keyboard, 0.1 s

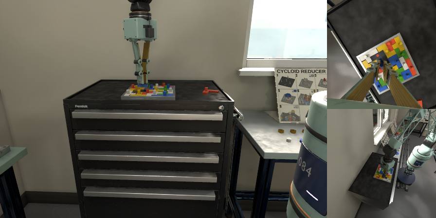R -93 156 917, 0 100 0, 63 0 77, 11. Base. Camera 232, 0 31 95, 100 0 0

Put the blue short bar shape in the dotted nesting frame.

> f3 x11
